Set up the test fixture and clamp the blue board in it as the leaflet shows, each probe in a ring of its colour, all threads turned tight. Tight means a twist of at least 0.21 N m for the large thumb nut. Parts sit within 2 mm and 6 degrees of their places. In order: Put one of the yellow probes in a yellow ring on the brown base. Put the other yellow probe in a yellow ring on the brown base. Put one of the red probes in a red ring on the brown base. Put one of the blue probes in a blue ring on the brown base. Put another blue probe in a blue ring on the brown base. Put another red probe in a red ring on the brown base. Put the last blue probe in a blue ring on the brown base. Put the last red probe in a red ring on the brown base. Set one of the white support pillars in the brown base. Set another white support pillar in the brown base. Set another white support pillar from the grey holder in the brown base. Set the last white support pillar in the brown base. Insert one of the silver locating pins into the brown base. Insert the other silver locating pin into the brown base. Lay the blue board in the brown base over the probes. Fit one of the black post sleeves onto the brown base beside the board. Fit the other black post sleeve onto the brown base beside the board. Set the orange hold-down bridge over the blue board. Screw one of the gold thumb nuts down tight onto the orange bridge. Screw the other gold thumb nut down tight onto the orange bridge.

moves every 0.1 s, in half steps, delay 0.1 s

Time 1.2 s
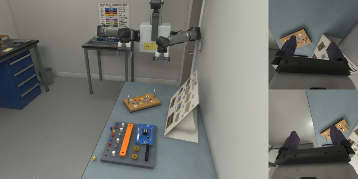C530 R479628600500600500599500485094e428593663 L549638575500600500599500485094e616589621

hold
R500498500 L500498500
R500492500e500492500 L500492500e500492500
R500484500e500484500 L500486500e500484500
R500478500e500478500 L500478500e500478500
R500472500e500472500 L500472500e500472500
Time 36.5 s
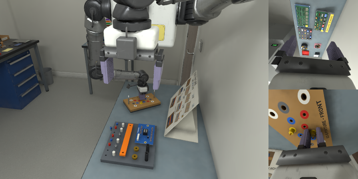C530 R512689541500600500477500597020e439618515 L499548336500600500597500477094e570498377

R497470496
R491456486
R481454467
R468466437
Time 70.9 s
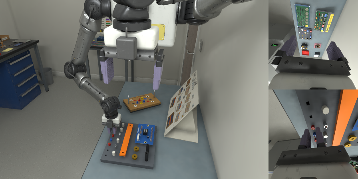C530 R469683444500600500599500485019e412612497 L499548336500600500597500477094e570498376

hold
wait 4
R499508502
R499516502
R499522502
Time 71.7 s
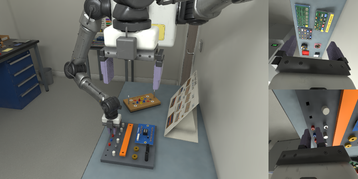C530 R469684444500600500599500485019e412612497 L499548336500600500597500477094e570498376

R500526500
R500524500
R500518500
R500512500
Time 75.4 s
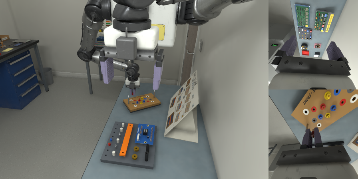C530 R496670525500600500599500485011e421600544 L499548336500600500597500477094e570498377

R511548526
R503542511
R499530502
R498520499
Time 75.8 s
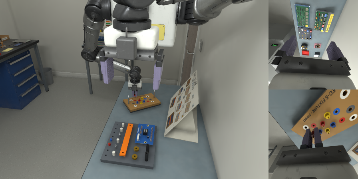C530 R500680536500600500599500485011e426601545 L499548336500600500597500477094e570498377

R501510498
R501504498
hold
hold
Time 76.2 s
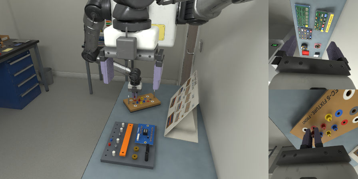C530 R500683535500600500599500486011e426602544 L499548336500600500597500477094e570498377

R500500500
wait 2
R500502500
R502506501
R503510499
R503512499
R500512500
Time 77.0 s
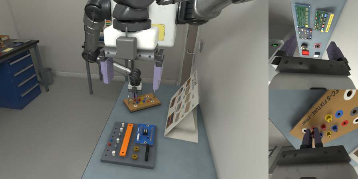C530 R500684535500600500599500486011e427602544 L499548336500600500597500477094e570498377

R500512500
R500510500
R500510500
R500510500
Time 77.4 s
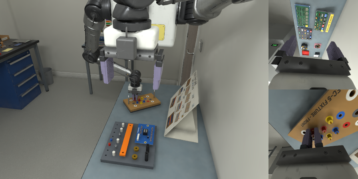C530 R500687535500600500599500486011e428603543 L499548336500600500597500477094e570498377

R500512500
R500510500
hold
hold
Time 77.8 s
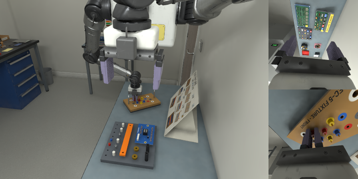C530 R500689535500600500599500486011e429603543 L499548336500600500597500477094e570498377

R500500500
hold
hold
hold
R500500500500500500510
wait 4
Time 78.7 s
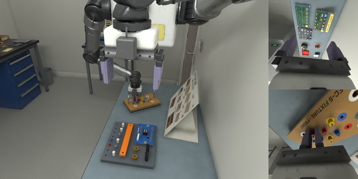C530 R500689535500600500599500486018e429603543 L499548336500600500597500477094e570498377

hold
R500496500
R500484500
R500466500500498500500
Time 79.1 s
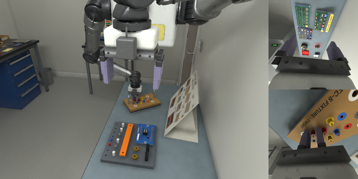C530 R500688535500600500599500485021e429603543 L499548336500600500597500477094e570498377

R497446496500492500500
R493432483500484500500
R483428455500474500500e461496484
R475438428500466500500e456506463
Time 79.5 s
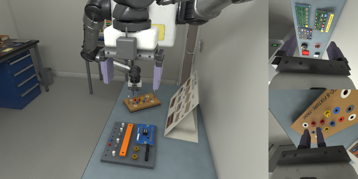C530 R499676533500600500600500494021e425601545 L499548336500600500597500477094e570498377

R470456412498464499500e459514449
R468474406498462499500e464518440
R468486406499460502500e468520433
R468494406499460502500e471520430
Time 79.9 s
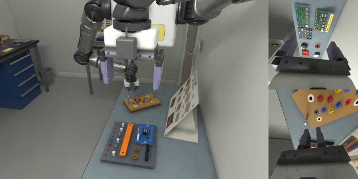C530 R493668515501600500598500520021e416603535 L499548336500600500597500477094e570498377

R471498410500462500500e472518429
R468500411500462500500e472514429
R472500413500462500500e473510427
R471500414500462500500
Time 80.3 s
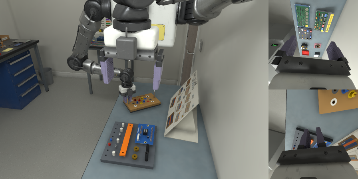C530 R487667496500600500588500547021e410606520 L499548336500600500597500477094e570498377

R471500414500462500500
R471500414500462500500
R471500414500462500500
R469500413500462500500
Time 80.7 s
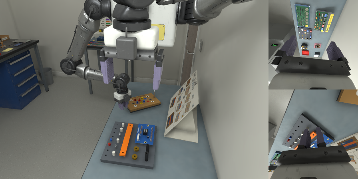C530 R481667478500600500572500570021e405607505 L499548336500600500597500477094e570498377

R470500412500464500500
R471502410500464500500e478486422
R469502409500462500500
R467508405499462502500
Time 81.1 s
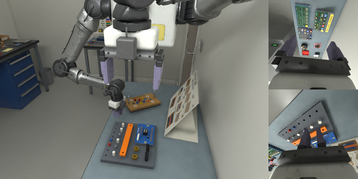C530 R475667459500600500550500587021e400605490 L499548336500600500597500477094e570498377

R467520405500462500500
R472532413500464500500
R478544431498470499500
R486552458498478499500
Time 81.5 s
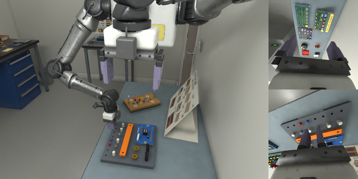C530 R468672440500600500525500597021e398601475 L499548336500600500597500477094e570498377

R494548481500486500500
R498538495500492500500
R500526500
R499516502
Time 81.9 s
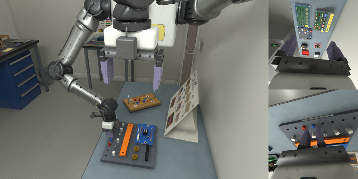C530 R467681436500600500516500599021e401602471 L499548336500600500597500477094e570498377

R500508500
hold
R500502500
hold
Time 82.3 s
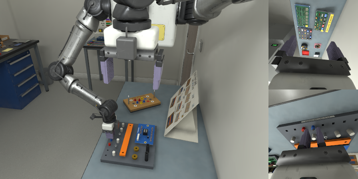C530 R467683436500600500516500599021e402603472 L499548336500600500597500477094e570498377

hold
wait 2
R500506500
R500514500
R500522500
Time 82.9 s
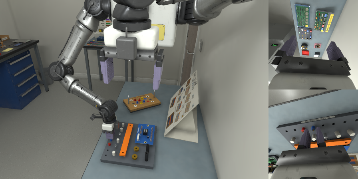C530 R467684436500600500516500599021e402603472 L499548336500600500597500477094e570498377

R500526500
R500524500
R500518500
R501512498
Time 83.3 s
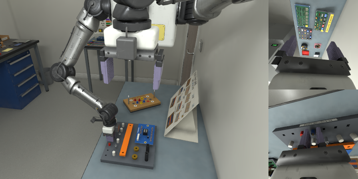C530 R467689436500600500516500599021e404604472 L499548336500600500597500477094e570498377

R501506498
R500504500
hold
hold
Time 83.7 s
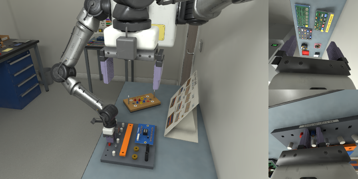C530 R467690436500600500516500599021e405605472 L499548336500600500597500477094e570498377

hold
R500500500500500500486
hold
hold
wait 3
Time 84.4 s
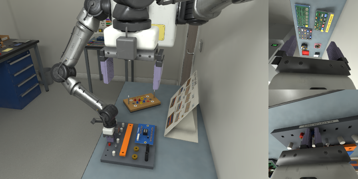C530 R467691436500600500516500599011e405605472 L499548336500600500597500477094e570498377

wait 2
R500492500
R500480500
R502464505
R509448516500498500500
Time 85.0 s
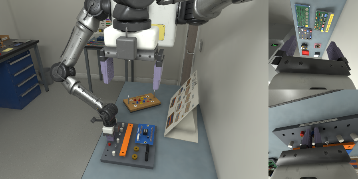C530 R467689436500600500516500599011e404605472 L499548336500600500597500477094e570498377

R521448541
R534462568500498500500e495502522
R547480591500498500500
R551492600502496501500
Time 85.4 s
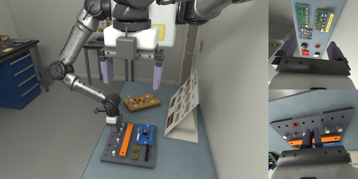C530 R472678446500600499514501599011e401603475 L499548336500600500597500477094e570498377

R551498600502496501500
R550500597500496500500
R549500599
R549500599500496500500
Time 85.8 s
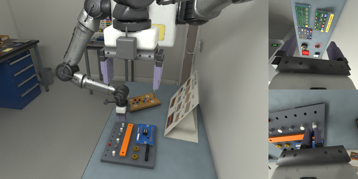C530 R483678467500600500512500599011e406608484 L499548336500600500597500477094e570498377

R549500599
R549500596500496500500e537518542
R549500599500496500500e539516541
R550500597500496500500
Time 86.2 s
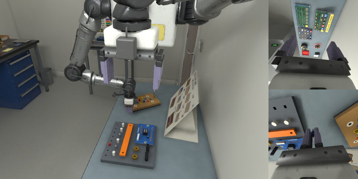C530 R492678485500600500510500600011e413612495 L499548336500600500597500477094e570498377

R549500599502496501500
R549502599500496500500
R550500597501496498500
R549500599501496498500
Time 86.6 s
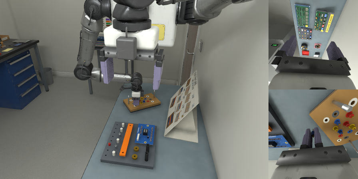C530 R503678509500600500506500600011e422615505 L499548336500600500597500477094e570498376

R549500596500496500500e553506546
R550500597e555504545
R545500590500498500500e553502544
R537500579502498501500
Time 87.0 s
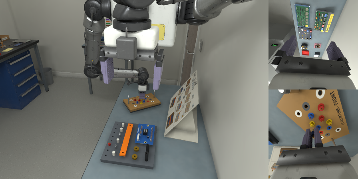C530 R514678529500600500504500600011e433616516 L499548336500600500597500477094e570498376

R529508561
R521518538500498500500
R510522519
R503518506
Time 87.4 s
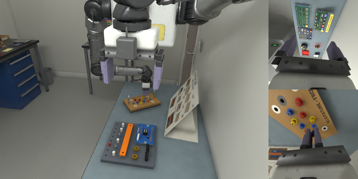C530 R519681541499600500503500600011e441616523 L499548336500600500597500477094e570498377

R499512502
R498508499
hold
hold
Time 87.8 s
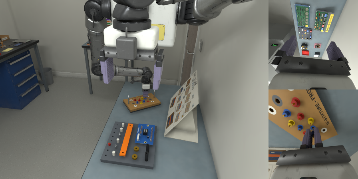C530 R519683541500600500503500600011e442616523 L499548336500600500597500477094e570498377

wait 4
R500502500
R500508500
R500510500
R500512500
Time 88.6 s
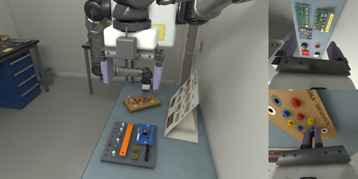C530 R519684541500600500503500600011e443616523 L499548336500600500597500477094e570498377

R500512500
R500512500
R500510500
R500510500
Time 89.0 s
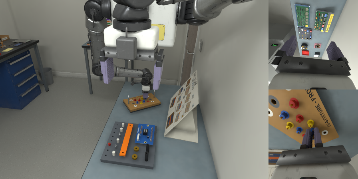C530 R519686541500600500503500600011e443616523 L499548336500600500597500477094e570498377

R500512500
R500512500
R500508500
hold
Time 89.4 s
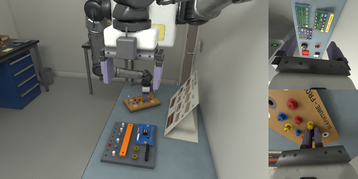C530 R519689541500600500503500600011e444616522 L499548336500600500597500477094e570498377

hold
R500500500
hold
hold
hold
R500500500500500500510
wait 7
R500496500
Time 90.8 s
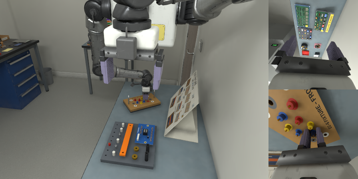C530 R519689541500600500503500600021e444616522 L499548336500600500597500477094e570498377

R500484500
R497470496
R492456485
R481454463
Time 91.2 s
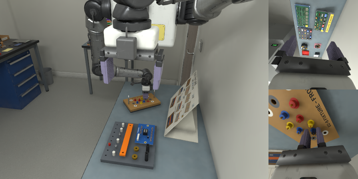C530 R519685541500600500503500600021e443616523 L499548336500600500597500477094e570498377

R469466434
R458482412e448504452
R454494403e447504442
R452500402
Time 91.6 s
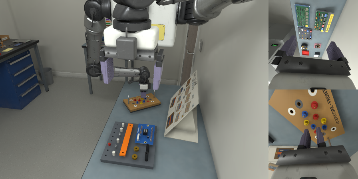C530 R514678529500600500503500600021e434616518 L499548336500600500597500477094e570498377

R456502404
R454502403
R454500403
R453500405e456490443
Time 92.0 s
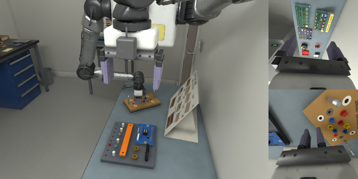C530 R504678508500600500503500600021e424616506 L499548336500600500597500477094e570498377

R454500403
R452502402500500500500
R456500404
R456500404
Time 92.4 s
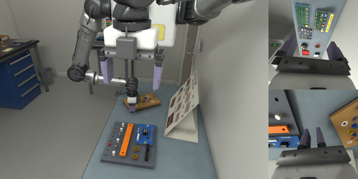C530 R494678487500600500502500600021e415613495 L499548336500600500597500477094e570498377

R454500403
R453502405
R453500405e470478446
R454500403
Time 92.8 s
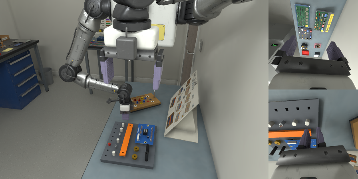C530 R485678467500600500502500600021e408609485 L499548336500600500597500477094e570498377

R454500403
R456500404
R453500405
R456500409
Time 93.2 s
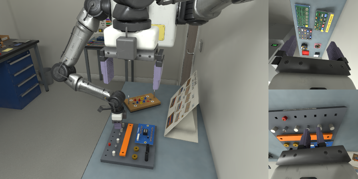C530 R475678447500600500502500600021e403605474 L499548336500600500597500477094e570498377

R463504421
R471508439
R481518463
R491524479
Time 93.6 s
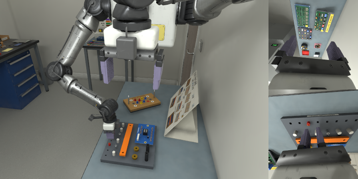C530 R467679430500600500502500600021e401601467 L499548336500600500597500477094e570498377

R499522493
R499514497
R499508502
R499504502
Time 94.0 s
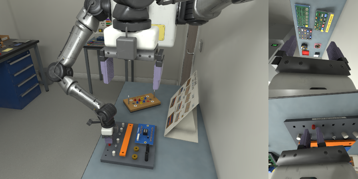C530 R466683427500600500502500600021e403602465 L499548336500600500597500477094e570498377

hold
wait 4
R499508502
R496516503
R498522504
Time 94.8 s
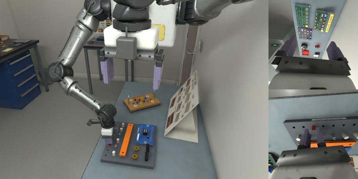C530 R466684427500600500502500600021e403602466 L499548336500600500597500477094e570498377

R500524500
R500522500
R501516498
R500512500
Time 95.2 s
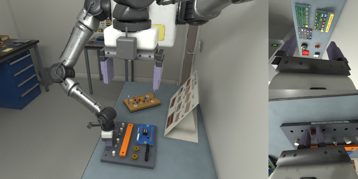C530 R466689427500600500502500600021e405604466 L499548336500600500597500477094e570498377

R500508500
hold
hold
R501500498
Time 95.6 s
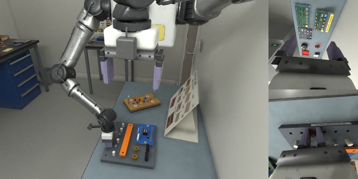C530 R466691428500600500502500600021e406604466 L499548336500600500597500477094e570498377

hold
hold
hold
R500500500500500500486
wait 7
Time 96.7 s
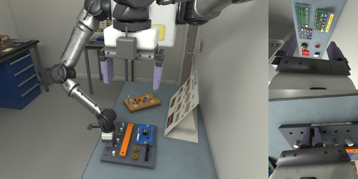C530 R466691427500600500502500600011e406604466 L499548336500600500597500477094e570498377

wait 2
R500492500
R500480500
R502462505
R508448518
